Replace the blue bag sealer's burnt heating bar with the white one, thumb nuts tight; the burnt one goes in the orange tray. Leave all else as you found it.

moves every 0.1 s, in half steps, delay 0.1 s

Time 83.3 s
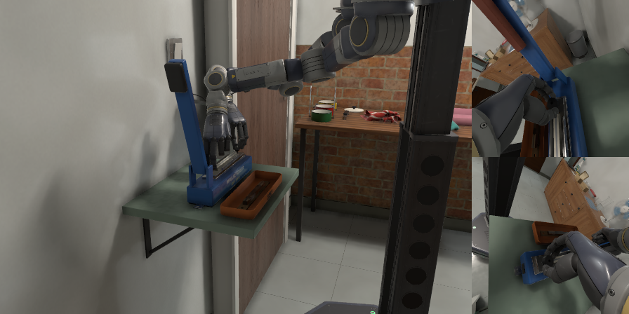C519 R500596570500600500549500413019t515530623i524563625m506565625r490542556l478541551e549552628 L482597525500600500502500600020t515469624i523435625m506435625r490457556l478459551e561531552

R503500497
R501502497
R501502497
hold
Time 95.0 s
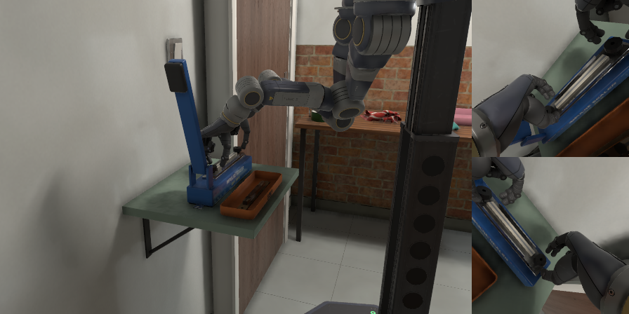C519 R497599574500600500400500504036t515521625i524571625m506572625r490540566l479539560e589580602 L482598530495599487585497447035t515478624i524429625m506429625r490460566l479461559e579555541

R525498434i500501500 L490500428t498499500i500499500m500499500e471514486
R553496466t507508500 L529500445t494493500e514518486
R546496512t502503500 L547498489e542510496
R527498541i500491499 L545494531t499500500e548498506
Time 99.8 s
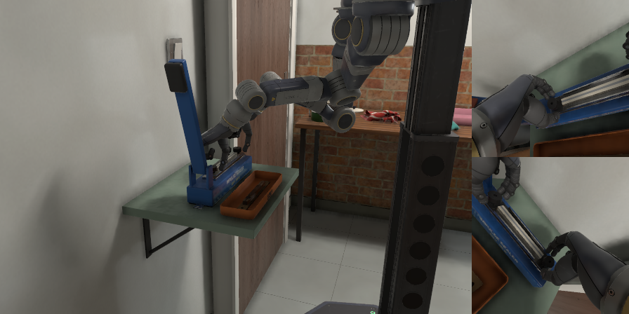C519 R500599570500600500400500504036t515521624i524572625m506572625r490540566l479539560e590581600 L482599524501600500598499483036t515479624i524428625m506428625r490460566l479461559e577547547

Rt500503500i500496500m500496500 Lt500496500i500503500m500504500
R504498498t500512500i500488500m500488500 L502498499t500488500i500511500m500512500
R505500502m500488500 Lm500512500
R503500503500502500500t500508500i500495500m500496500 Lt500490500i500510500m500506500
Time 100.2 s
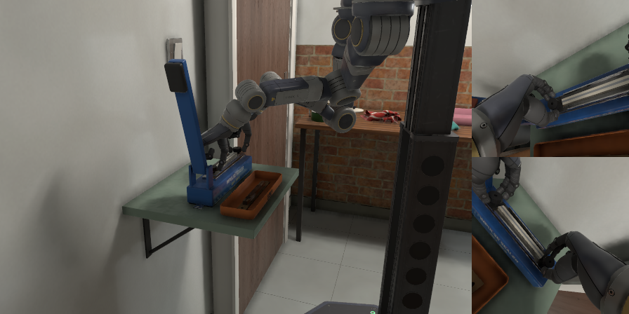C519 R500599569500600500400500504023t515527625i524565626m506566626r490540566l479539560e590581599 L482599524501600500598499482023t515472624i524434625m506435626r490460566l479461559e578547548

R503500501t501514495i499496497m500495496r500501499l500501499 Lt501490497i499504499m500505498
Rt504536482i497484492m499484490r500500497l501500497 L503500501500502500500t504467486i497515494m499516492r500500498l500499498
R502500499500502500500t508551466i496473487m499474484 L503500501500504500500t508450469i496525488m499525485r500500497l500500497
Rt508550466r500500497l501501497 Lt509447464i496529486m499528483
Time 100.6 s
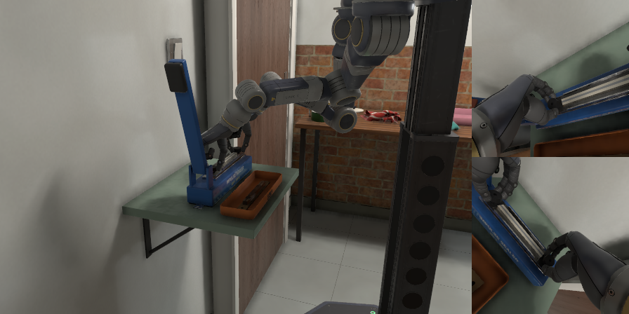C519 R500600570501600500400501505018t515530624i524564624m505564624r490540564l479539558e591581599 L482599524501600499598499481018t514470624i524436625m505438625r490460565l479461558e577547547

R501496502501502502500t509551466i496471487m500472485r500500497l501500497 L500498500503508501500t510446463i493530486m499529483r500500497l501500497
R499496503501504502500i497470486r500500497 L498498501501530502500i491525488m500530482r500500497
R498496501500512500500i497469485r500500497l500500498 L497498499500552500500t511449465m500530483l501499498
R500498500500538500500t506550466i494472487r500500497l500500498 L498498501500562500500t508452470i494525488m500527485r500500497l500500498e450532468
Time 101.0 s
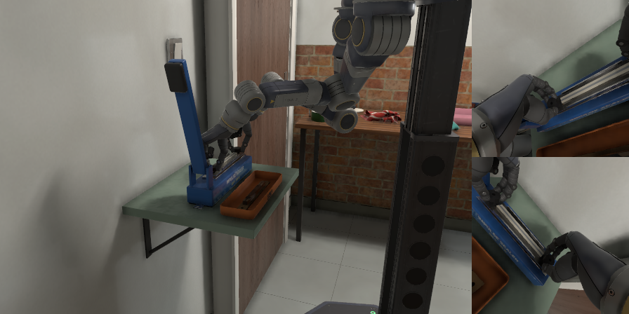C519 R501600570500600500400500507015t517532623i525562624m504563624r490540561l479539555e591581598 L482599524500600499594500466015t516468624i525438625m504438625r491460561l479461555e576550545

R500498500500564500500t505548469i494474488m500474486l500500498 L498498501501560502500t504456475i495524490m501523487l500500498
R501498502500576500500t507548468m500473485r500501498l500501498 L502498504503538501500t500460479i496522491m501520489r499500497l500500498
R501498502500578500500t510550467m499472484 Lt496464482i497521492m501516491r499499498l500499498
R502498504502578499500t510548469i494477489 L502498504500502500500t494466484m502515492
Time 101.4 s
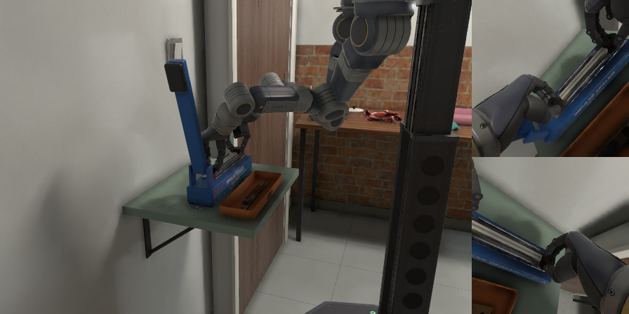C519 R500600569500600500415500552016t512532623i526560624m506565625r491540558l479540552e582579602 L482599524500600500577500436014t523467624i524436625m503441625r490460558l479460553e567556539

R502498504502574499500t511547471i494478490m498472485r499501499l500501499 Lt493467484r500499499l500499499
R503496503500548500500t512545472i494479490m498473485 Lr500499499l500499499
R504496505t514544473i493482491r499501499l500501499 Lt492466484
Rt515542476i493485493m497473486r500502499 Lt492464482i496522491m501515491r500499499
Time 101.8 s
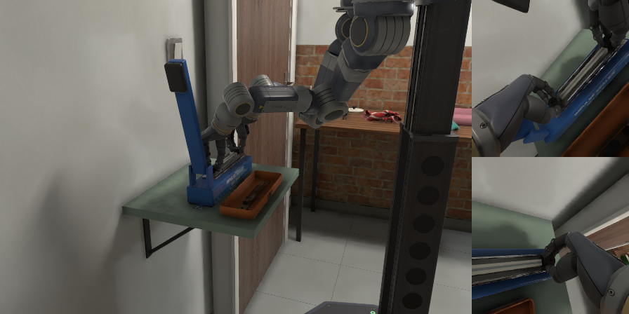C519 R500600569499600500444499583014t508532623i526557624m507566625r490541557l478541551e567576600 L482599523500600500577500437014t522468624i525436625m504441625r490459557l478459551e567556539

Rt516541477
Rt511534484i496486494m499479490 Lt496472488i496517494m501513493
R504498505t500513496i498495498m498492497r500499500 Lt498490497i498505499m501505498
Rt491498500i499501500m499501500 Lt501501500i500499500m501499500
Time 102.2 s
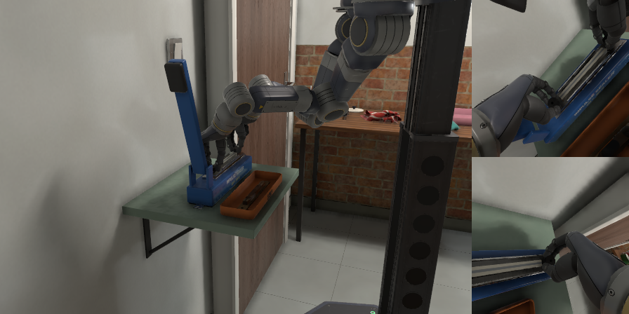C519 R500600569499600500444500583014t517533623i525559624m505566625r490543556l478542551e567576600 L482599524501600500577500437014t521468624i525436625m503441625r490458556l478459551e567556539

R506498504499496498500t493497500i500503500m501502500 L503498503500500500500t500502500i500498500m501497500
R506498504499488498500t494497499i500504500m500503500 Lt500502500i500496500m501496500
R506500504499462498500t496497499i500505500m500504500e529508518 Lt500503500i500496500m500495500
R505500502501434497500t500489500i500512501m500509500r500499502l501498502 L505500502500498500500t496511500i500490500m501487500r500501504l500500503
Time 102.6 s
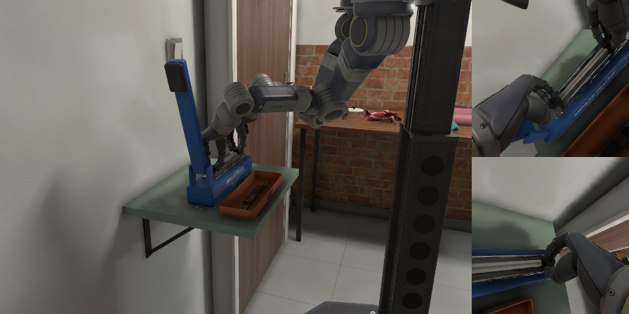C519 R500599569500600500437500578023t510528623i525563624m505569625r490542556l478542551e567576600 L482599524501600500577500437021t523472624i525433625m503438625r490458556l478459551e567556539

R504500500500422500500t504489501i499512501m501506500r500499506l500498505 Lt494509500i499494500m502486500r500501503l500501503
R504500498500420500500t505493501i499507501m501502500r500499505l500499504 Lt494506500m503490500r500501507l501502506
R503500497500422500500t504499501l500499503 L500498496500496500500m502498500l500501503
R500498496499428503500t502502500m500498500r500500502l500501503 L500500496500488500500t498500500m501502500l500500503
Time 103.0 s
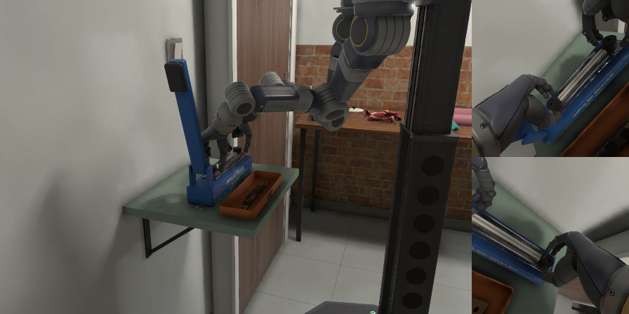C519 R500600570501600500405501530042t513518624i524574625m506575625r490540561l478540555e583580602 L482599524501600500578500438040t517480624i524426626m506424625r490460562l479460556e568556540

R501498497499456503500t501502500r500500502e529502491 L501500497500468500500r500500502l500500502e526484517
R502498499501484502500r500500502l500500503 L502498499500448500500r500500502
Rr500500502 L503498501498442501500r500500502l500500502e544462534
Ri499500500r500500502 L502498499498444501500
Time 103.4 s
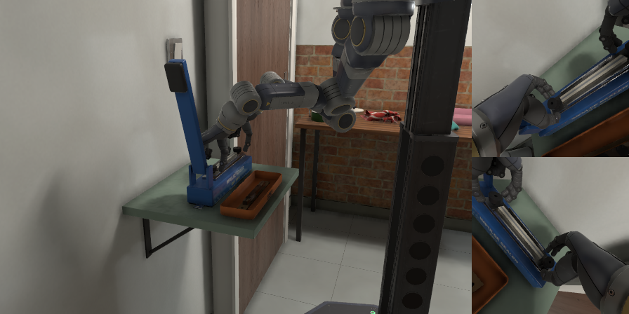C519 R500599569500600500400500503039t515520624i524573625m506573625r490540563l478540558e591581600 L482599524501600500593499463039t516480624i524426626m506426625r490460565l478460558e573553543

Rr500500502l501500501 L502498499501466502500l501500501
Rl501500501 Ll501501501
hold
hold
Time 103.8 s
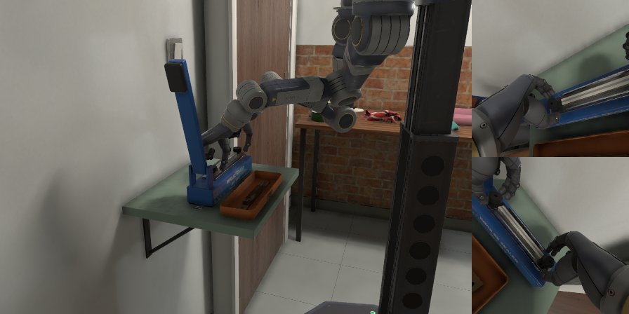C519 R500599569500600500400500503039t515520624i523573625m506573625r490540566l479539560e591581599 L482599524500600500599500483039t515480624i524426626m506426625r490460566l479461560e578547547

hold
hold
R504498500
R505500502 L502500499
R504500500 L502500499500498500500
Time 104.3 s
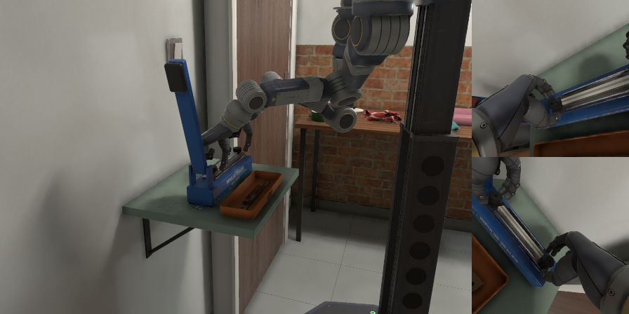C519 R500599570500600500400500503039t515520624i523573625m506573625r490540566l479539560e591581599 L482599524500600500598500482039t515480624i524426626m506426625r490460566l479461560e578547547

hold
hold
Rt500504500i500496500m500495500 L502500499500502500500t500496500i500505500m500504500
R500498500500502500500t500511500i500488500m500488500 Lt500488500i500513500m500512500
Rt500511500i500488500m500488500 L502498499i500513500m500512500
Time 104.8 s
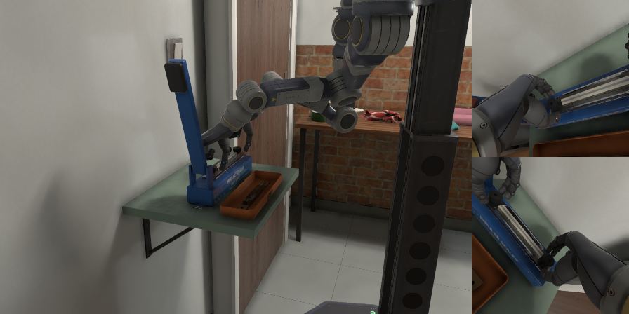C519 R500599570500600500400500503037t515520624i523573625m506572625r490540566l479539560e592581598 L482599524500600500598500483038t516480624i524427626m506427625r490460566l479461560e578547547

Rt500510500m500494500 L502498499500502500500t499489500i500506500m500511500
R504500498500502500500t501500500i500499500 Lt500500499i499502499m500501499
Rt503522493i498489496m500488495r500500499l500500499 L502500499500502500500t502477491i497513495m499510494r500500498l500500498
Rt506542478i497477490m499478488r500500497l500500497 L502500499500504500500t506457477i496524490m499521488r500500497l500500497
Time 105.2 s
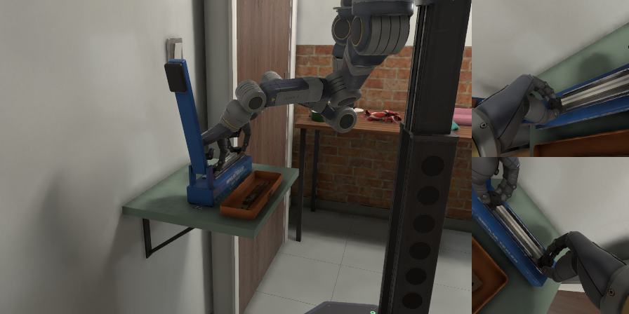C519 R500599570500600500400500505022t515527625i524564626m506564626r490540566l479539560e591581599 L482599524500600500598500482022t515472625i524435626m506436626r490460566l479461560e578547547

R502500499502502499500t509554463i495469484m498470481 L504498498500508500500t509446464i495531485m499528484l501500497
R501498497500504500500t509553464m497471482r500500497 L502496499500530500500i495531485r500500497l501499497
R502498495500508500500t509553464i493469485m496470483r500500497l501501498 L502496499500552500500i494532484m498528484r500500497e463534474
R501498497500530500500m498470482l501501498 L502496499500560500500l500500498
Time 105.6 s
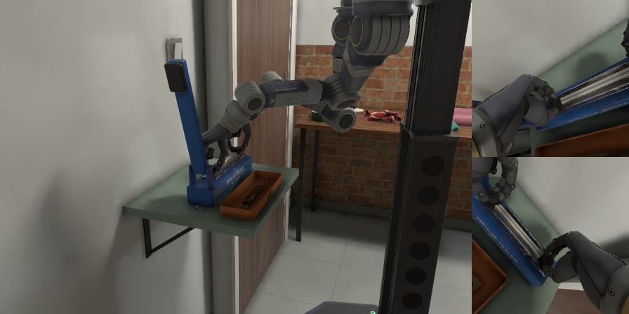C519 R500599570500600500400500507017t514530624i525562625m507562625r490540563l479540557e591581599 L482599524501600500596499470016t516469623i525438625m505438624r490460563l479461556e576550545

R501498497500552500500t511551466i494470485m498471483r500500497l501501498 L500496500502558499500t505451468i494530486m500525486r500500497l500500498
R502498499500560500500t513548471i495473487m499472485l500500498 L503496501502538499500t502453470i494529486m500523487l500500498
R503498501500558500500t515544476i496477490m499475487r500501497l500500498 Lt499453471m500521488r500499497l500499498
R505498502500536500500t518539481i496482492m498478489l500500498 Lt495456475i494528487m500519489l500499498
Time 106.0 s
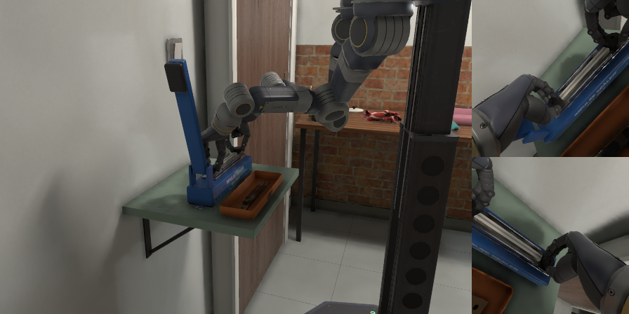C519 R500599569500600500408500538015t506531623i525559625m507563626r490540560l479541554e583580602 L482599523501600500577499437014t524468623i525437626m505441624r490460559l479460554e567557539

R505498502500514500500t519534485i496486494m499480490r500501498l500501498 Lt494459478i493526489m499517491r499499498
Rt519530488i497486495m502482492l500501498 L506496504t493461480i493524490m500516492r499499498l500499499
Rt516528489i496484494m506488495r499501499 Lt494464481i493522490m503516491l500499499
Rt514532487i495480492m503485493r499501499 Lt495465483i495522491m505516491r500499499
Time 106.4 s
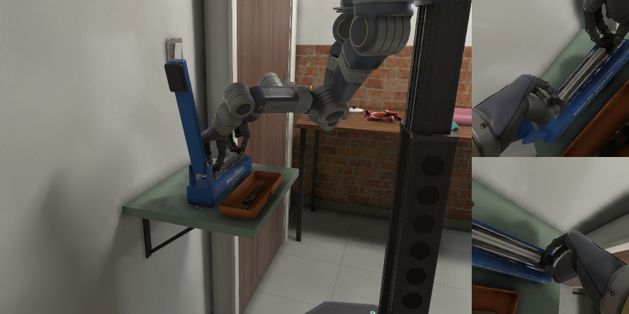C519 R501599570500600500415500553015t510531623i525562626m503560625r490541557l478541552e579579603 L482599524501600500577499436013t520467623i525438625m500441624r490459557l479459552e568557539

R500498500500504500500t512531486 L500498500500504500500t496463481i499525489m505519489r500498499
R502498499500508500500 L504498505500510500500t496462480
R504498500500508500500t512531487i495480492m499486493r500501499 L507498508500510500500i494522490m501519489
R504498500500506500500t512532486i495479491 L508498510502510499500t495463482i493519492m501518491
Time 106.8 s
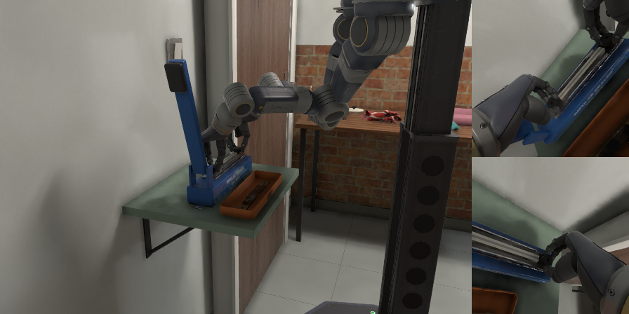C519 R501599571500600500417500556017t513530624i526563626m507560625r490542556l478542551e578579602 L482599524500600499575500434014t519468624i528440625m504439625r490457556l478458551e567557538

R504498500498504501500t512534484i494478490m499485492 Lt494465483
Rt512535484i494477490m499484492 Lt496463481i495520491m504519489
Rt512536483i495476490
Rt512541479i496473488m499481490 Lt496463482m500518491
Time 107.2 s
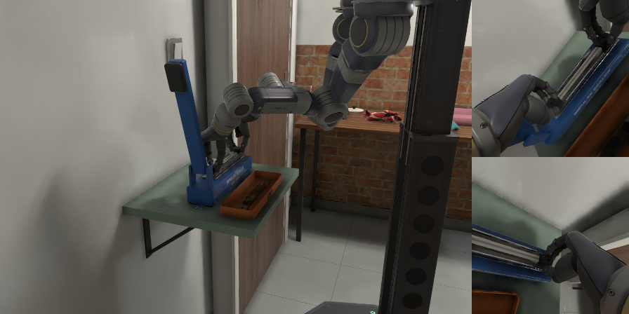C519 R501599570500600500419500558017t514530624i524564626m506560625r490543556l478542551e578579602 L482599524500600500573500432015t517469624i526439625m505438625r490457556l478458551e567557538

R503498501500502500500t509541478i494473488 Lt497463482i495519492m497517492
Rt508540479m502486492
Rt508540479i496472487 Lt501462481i495519492m500521490
Rt506532485i498477491m504489494 Lt500469487i496515494m500517492
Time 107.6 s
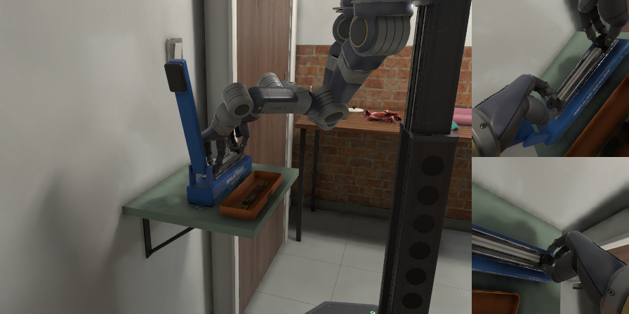C519 R500599570500600500419500558014t518531624i522564626m501556624r490543556l478542551e578579602 L482599524500600500573500432016t513469624i526440625m506436625r490457556l478458551e567557538

Rt500512497i499492498m499495498 L507498506t500489497i499505498m499506498
R503498501t497500500i499501500m496499500 Lt501500500i501499500m499500500
Rt498498500i499502500m497501500 Lt500502500i500498500m500498500
Rt499497500i499503500m498503500 Lt500503500i500496500m500497500
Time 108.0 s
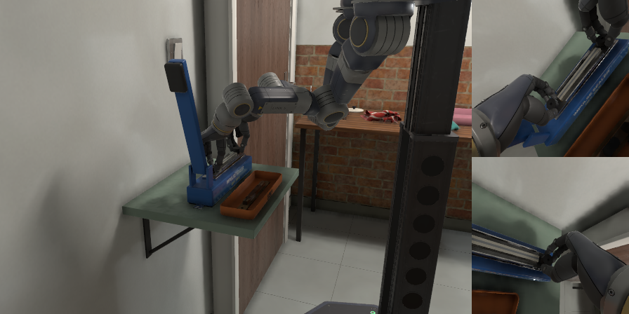C519 R501599570500600500419500558017t518529624i524565626m502557624r490543556l478542551e578579602 L482599524500600500573500431018t513471624i525439625m505436626r490457556l478458551e567557538

R502500499500500500500t499497499i499503499m498504499 L506498504t500503499i501495500m500497499e496492506
R501500497500498500500t498491500i499509499m500513501r500498504l500499502 L504498500t501509499i500487500m500490499r500502504l500502504
R500500494500494500500t498492500i500506499m502512501r500499504l501498505 L500500496500498500500t502508500i499489500m501492499r500501503l500501503
R500500494500488500500t498495500m505510501r500498507l500499504 Lt501505501i498494500m501496500r500502507l501502506
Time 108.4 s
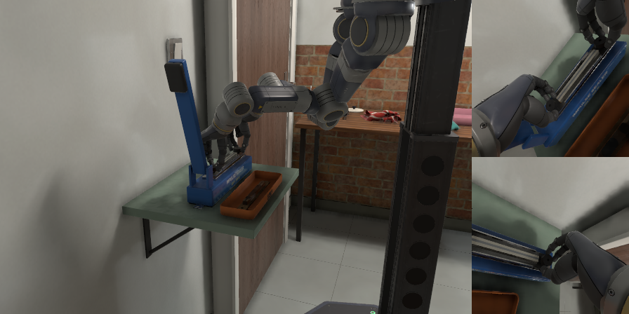C519 R501599571500600500419500558027t517525624i522570626m500563624r490542556l478541551e578578602 L483599525500600500572500431029t513476623i526433625m505430625r490457557l478459552e567556539

R500500496500464500500t499499500i501500500 L498500494500498500500t501501501r500501504
R503500497500440500500m504502500r500500504l500500502e554510495 Lr500500504l500500503
R504498498500430500500r500500502 L501498497500494500500r500500502l500500502
R502496499500434500500r500500502l500500502 L501500497500486500500r500500502l500500502
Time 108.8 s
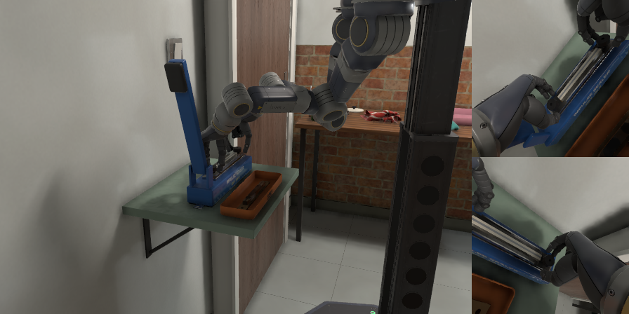C519 R500600570501600500406501534039t516520624i523574625m505573625r490540563l478540556e585580602 L482599525500600500573500432039t515481624i524427625m506426625r490459563l479461557e566556539

R502496499501460502500r500500502l500500502 L501500497500464500500
L501498497500442500500r500500502e546472529
R502500499500498500500r500500501 L502498499500432500500r500501501
L502498499498436501500r500501501
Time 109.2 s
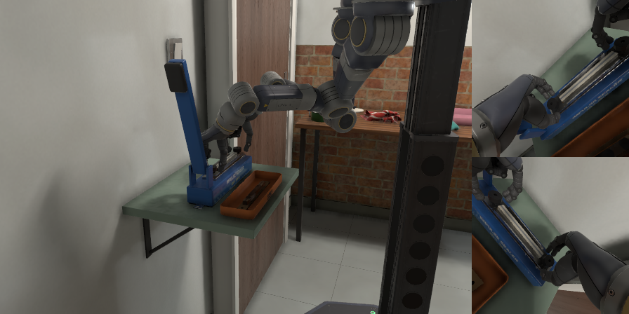C519 R500599570500600500400500504039t516520624i523574626m506573625r490540566l478540558e591581599 L482599524500600500589500454039t515481624i524427625m506426625r490459565l478461559e572553542

Rl501499501 L502498499498462501500
L502498499500488500500
L501500497500498500500
hold
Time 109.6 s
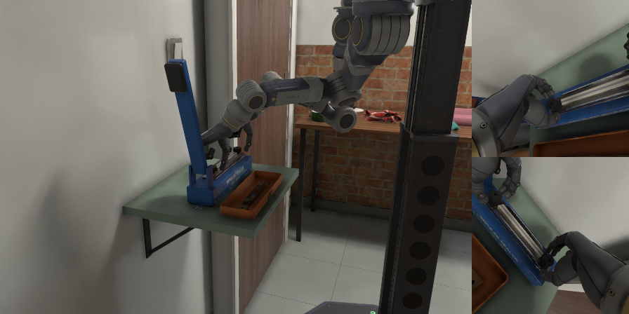C519 R500599570500600500400500503039t516520624i523574626m506573625r490540566l479539559e591581599 L482599524500600500598500483039t515481624i524427625m506426625r490460566l478461559e578548547

hold
hold
R502498499t499508500i500491500m500492500 Lt500491500i500507500m500508500
Rt499511500i500488500m500488500 Lt500488500i500511500m500512500
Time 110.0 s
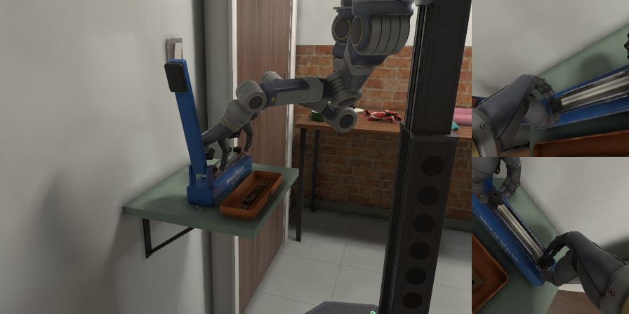C519 R500599570500600500400500503039t516520624i523574626m506573625r490540566l479539559e591581599 L482599524500600500599500483039t515480624i524427625m506426625r490460566l478461559e578548547

R501500497500502500500t500511500i500487500m500488500 L502500499500502500500t500488500i500511500m500512500
R501500497t500510500i500494500m500498500 Lt500498500i500503501m500501500
R504500498500502500500t501509497i499495498m500495497 L504500498500502500500t502479492i498507497m499509495r500500499l501500499
R504500498t504532486i498484493m499484492r500500497l500500498 L503500497500502500500t506458478i497518492m499519489r500500497l501500497
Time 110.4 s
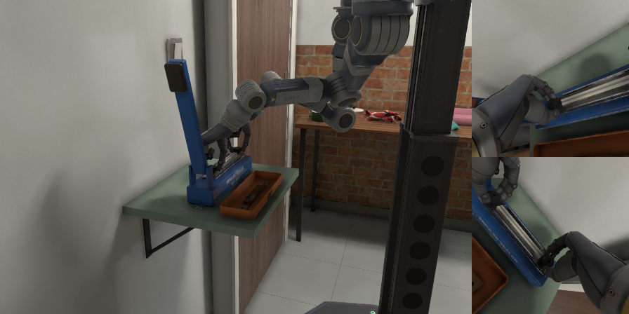C519 R500599570500600500400500504021t514528625i524563626m506565626r490540566l479539559e590580600 L482599524500600500598500482022t515472625i524436626m506434626r490460566l478461559e578548547

Rt508548470i496473487m498473485 L501500497500504500500t507453471i497523489m499524486
R502498499500502500500t507543476i496476490m499476488r500500497l501500497 L499498498500508500500t505460478i497519492m499521489r500500497
R501498497500504500500t505537481i496480492m499480490r500500497l501501497 L499498498500530500500t506457474i496521491m500523488r500500497l501500498e478518487
R500498500501510502500t506539479i497478490m500478489r500500497 L499496498501552502500t506454470i495524489m501524487l501499498
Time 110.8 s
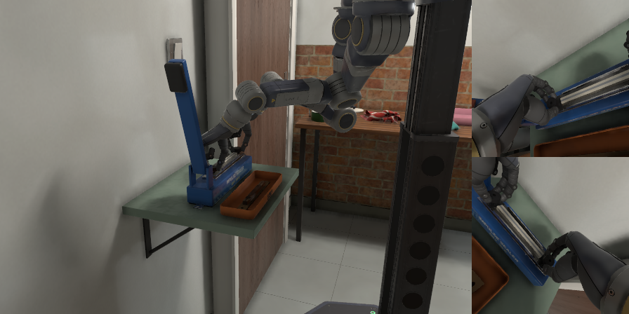C519 R501599569501600500400501506016t514532623i523563625m503563625r490540563l479539557e591581599 L483599524501600500597499475016t516467623i524436624m503437624r490460563l479461556e578549546

R498498501501530502500t508543474i497474488m503477487r500500497l500500498 L497496499501560502500t506452467i496527487m504523487r500500497l500500498
R500498500500552500500t509548468i496472486m500474485r500500497l500500498 L499496503502560499500t502453468m505519489r500500497l500500498e449526471
R500498500500560500500t511550466m500473484l500500498 L501496508502540499500t500454468i488523490l500500498
R501498502500558500500t515549467m501472484r500501497l500501498 Li492529488r500499498l500499498
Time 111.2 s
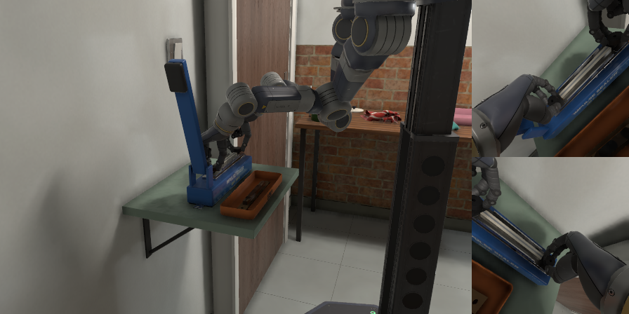C519 R500600569500600500406500533015t508532623i524560624m504564625r490540559l479540554e587580601 L482599523500600499579499438011t526463622i526432625m502442622r490460559l479460554e569556540

R502496504500538500500l500501498 L501496508t498456469i494530487m503517490r500499498
Rt520547469i495477489 Lt497457469i496532486l500499499
Rt521546471i495479490m499472485r500501499l500501499
Rt522544473i495481491m499473486 Lt493456469i497531486r499499499l500499499
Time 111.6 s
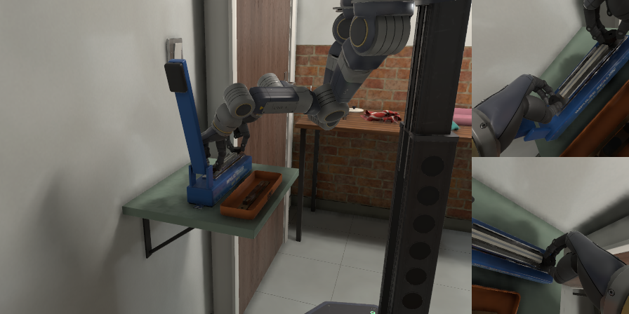C519 R500600569500600500415500553014t504533622i525557624m506565625r490541557l478541552e578579603 L482600522500600499577500437011t530464621i525432625m506443622r490459557l478459552e567557539

R504496505t522541476i494484492m499475487r499501499 Li494530487
R505496507500506500500t521539479i494485493m499476488r499501499 L509494516504506498500
R507498512499510498500t522540478 L510494520502512499500t491456469r500498499
R507498512499510498500t521541477i496482491m499475487r500501499 L511496521501512497500i494529488
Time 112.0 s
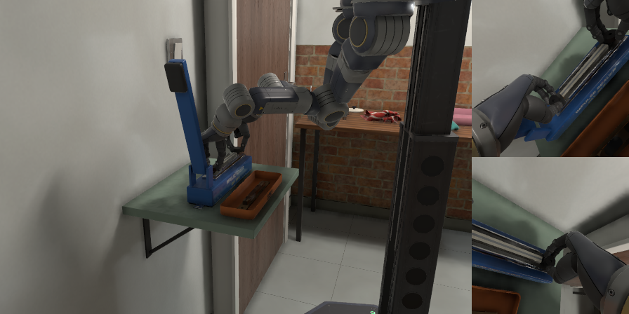C519 R500599569500600500416500554016t507531623i524559624m509565625r490542556l478541551e578579602 L482600522499600499576500435011t531464621i527432625m506443622r490459556l478458551e567557538

R510498509500510500500t520541477 L513494521503510497500
Rt518541478m494477488 L513494523t494455468i494530487m499517489
Rt519543475i496477489
Rt519546471i496474488m501477488
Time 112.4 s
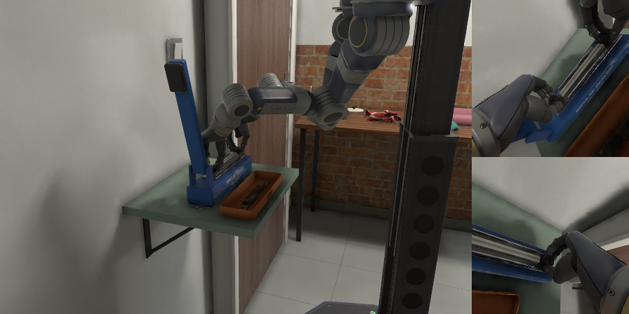C519 R500599570500600500419500558015t511531623i523563625m502559623r490543556l478542551e578579602 L482600522499600499573500432010t531463621i525432625m505444622r490457556l478458551e567557538

Rt517548467i497469485m504486492
Rt514550465i499466484
Ri496466483m502487492
Rt510540478i495473489m502491495 L511494521503506497500t497464479i494523492m501513492
